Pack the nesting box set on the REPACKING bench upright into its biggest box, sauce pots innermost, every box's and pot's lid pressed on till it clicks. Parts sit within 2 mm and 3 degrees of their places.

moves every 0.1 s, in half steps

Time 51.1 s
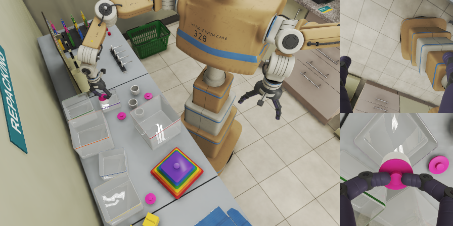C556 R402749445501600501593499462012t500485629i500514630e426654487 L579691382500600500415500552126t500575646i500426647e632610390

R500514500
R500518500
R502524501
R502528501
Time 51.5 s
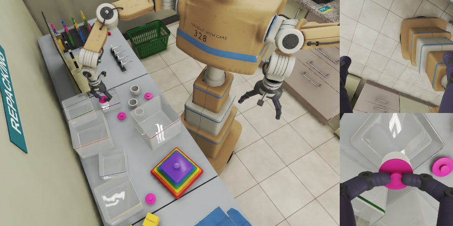C556 R402754444501600501593499462012t500485629i500514630e427657485 L579691382500600500415500552126t500575646i500426647e632610390

R502532501
R503534502
R502526501497500501500
R501516503
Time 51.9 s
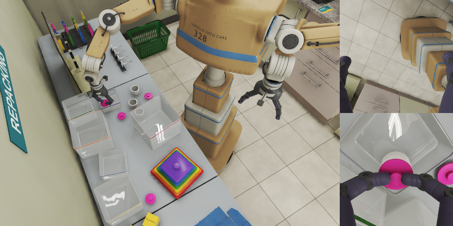C556 R402762444501600500593499462012t500485629i500514630e428662483 L579691382500600500415500552126t500575646i500426647e632610390

R501506503
hold
hold
Rt500505498i500491495
Rt500502499i500497498
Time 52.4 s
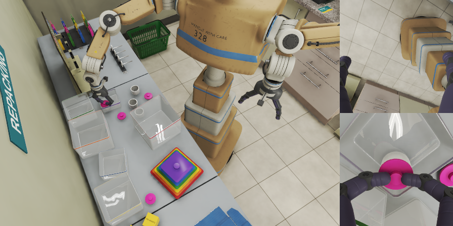C556 R402763444501600500593499462012t500485629i500514630e428663483 L579691382500600500415500552126t500575646i500426647e632610390

Rt500499500i500501500
Rt500497500i500503500
Ri500502500
hold
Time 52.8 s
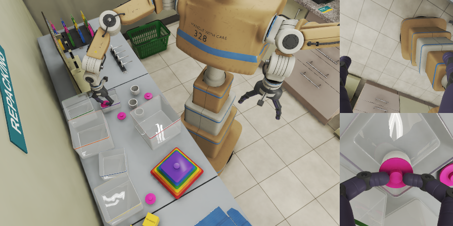C556 R402763444501600500593499462017t500482629i500516630e428663483 L579691382500600500415500552126t500575646i500426647e632610390

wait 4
R502496504
hold
R502498504
Ri500501500
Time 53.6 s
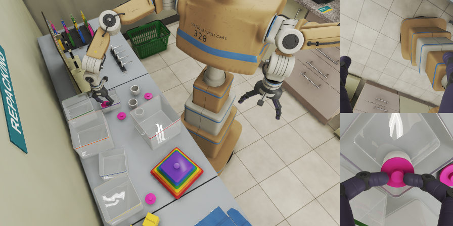C556 R402763444501600500593499462018t500482629i500516630e428663483 L579691382500600500415500552126t500575646i500426647e632610390

Rt500500501
R503494502
R503482502
R506468501500498500500
R521462491500492500500
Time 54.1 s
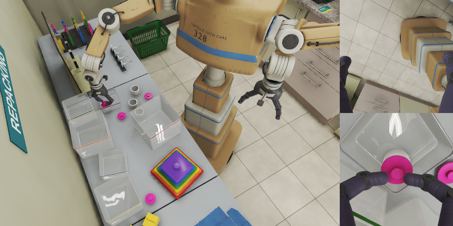C556 R402760444501600500593499463019t500482630i500517630e427661484 L579691382500600500415500552126t500575646i500426647e632610390

R540464479500484500500i500501501
R561488466500476500500
R577510454500470500500
R578520453500468500500
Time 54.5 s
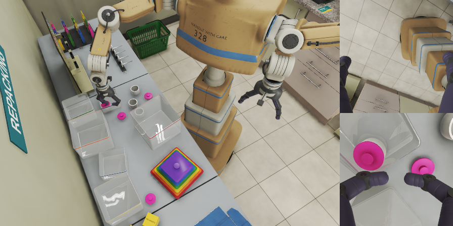C556 R414757437500600500598500479019t500482630i500518631e429658481 L579691382500600500415500552126t500575646i500426647e632610390

R570522459500470500500
R546524476499482502500
R524524491497492501500
R508516498
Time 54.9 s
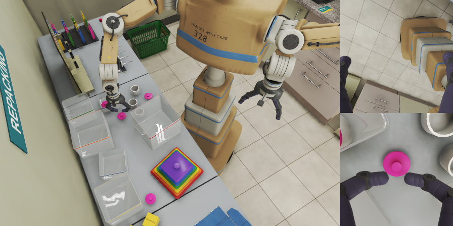C556 R424763430500600500600500494019t500482630i500518631e433662475 L579691382500600500415500552126t500575646i500426647e632610390

R502504501
R501498503500500500500
hold
R501498503t500496500i500504500
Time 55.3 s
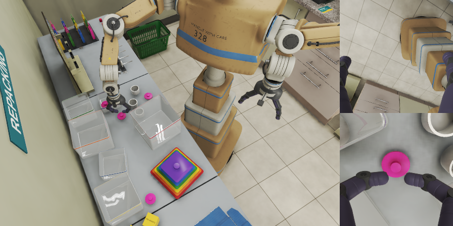C556 R424764430500600500600500494019t500482630i500518631e433662475 L579691382500600500415500552126t500575646i500426647e632610390

R501506503
R501518503
R501524503503500499500
R501524503
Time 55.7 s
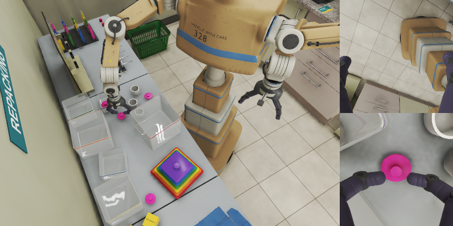C556 R424768430500600501600500494027t500478630i500522631e435665473 L579691382500600500415500552126t500575646i500426647e632610390

R501520503
R502516501
R502508504
hold
